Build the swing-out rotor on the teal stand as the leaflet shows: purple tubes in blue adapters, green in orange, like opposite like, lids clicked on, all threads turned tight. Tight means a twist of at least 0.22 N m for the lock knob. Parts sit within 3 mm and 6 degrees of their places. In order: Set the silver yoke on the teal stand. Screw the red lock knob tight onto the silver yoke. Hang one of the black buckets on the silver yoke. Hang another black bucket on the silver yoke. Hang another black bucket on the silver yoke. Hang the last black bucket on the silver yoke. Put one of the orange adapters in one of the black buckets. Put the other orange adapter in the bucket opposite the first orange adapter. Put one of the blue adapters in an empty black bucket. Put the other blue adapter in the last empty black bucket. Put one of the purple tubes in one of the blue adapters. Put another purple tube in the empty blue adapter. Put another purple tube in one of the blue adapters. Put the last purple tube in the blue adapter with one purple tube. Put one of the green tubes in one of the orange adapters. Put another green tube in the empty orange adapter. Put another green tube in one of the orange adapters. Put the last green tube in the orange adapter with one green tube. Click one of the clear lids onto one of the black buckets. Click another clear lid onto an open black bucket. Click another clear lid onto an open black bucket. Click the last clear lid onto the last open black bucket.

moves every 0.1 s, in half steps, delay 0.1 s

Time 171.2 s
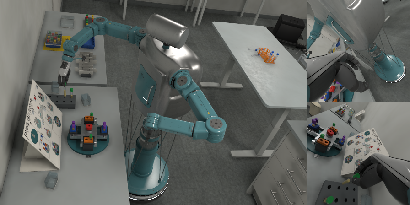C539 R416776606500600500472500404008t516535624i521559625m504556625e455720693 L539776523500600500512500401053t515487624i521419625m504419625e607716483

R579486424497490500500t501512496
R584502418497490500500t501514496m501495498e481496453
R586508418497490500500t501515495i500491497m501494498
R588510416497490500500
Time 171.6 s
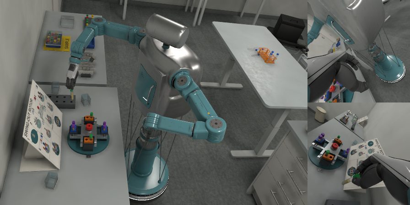C539 R432771591499600499478499403008t515535624i521559625m504556625e451719686 L539776523500600500512500401053t515487624i521419625m504419625e607716483

R586510418496490499500t501514495
R583510422496490499500m500494497
R569510437497492500500
R547514455497494500500
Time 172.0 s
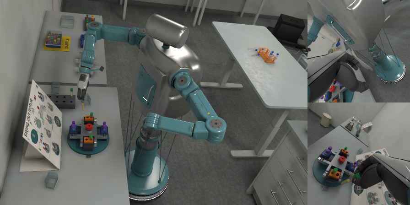C539 R451773572499600496486496401008t516535624i521559625m504556626e448722669 L539776523500600500512500401053t515487624i521419625m504419625e607716483

R527514475
R510512490500498500500
hold
hold
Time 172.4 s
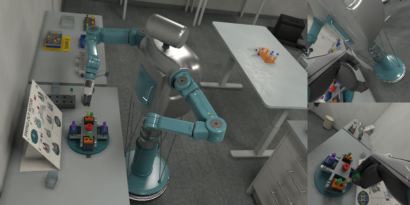C539 R456776567499600496488496401007t516535624i521559625m504556626e448724665 L539776523500600500512500401053t515487624i521419625m504419625e607716483

hold
R499506502500500503500
R500512500501500506500
R500528500502500504500
R500542500e502514494
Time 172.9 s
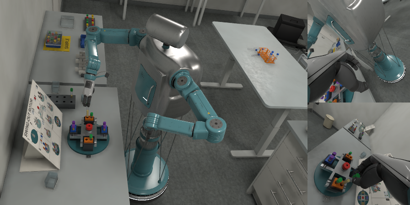C539 R456777567497600496488496401007t516535624i521559625m504556626e448724665 L539776523500600500512500401053t515487624i521419625m504419625e607716483

R500558500
R500566500
R500564500
R500554500
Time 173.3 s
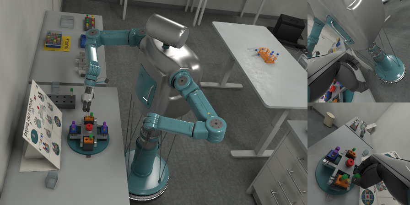C539 R456788567497600497488497401007t516535624i521559625m504556626e449730664 L539776523500600500512500401053t515487624i521419625m504419625e607716483

R500532500
hold
hold
hold
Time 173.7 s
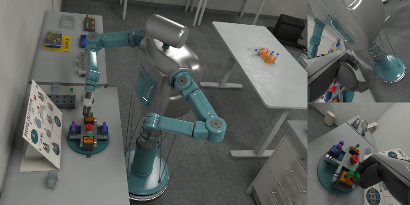C539 R456796567497600497488496401007t516535624i521559625m504556626e450734663 L539776523500600500512500401053t515487624i521419625m504419625e607716483

R499502502t500507498i499495499m500497499
Rt500501500i500499500m500499500
Rt500499500i500501500m500501500
Rt500499500i500502500m500502500
Rt500498500i500502500m500503500
R500496500t500497500i500503500m500503500
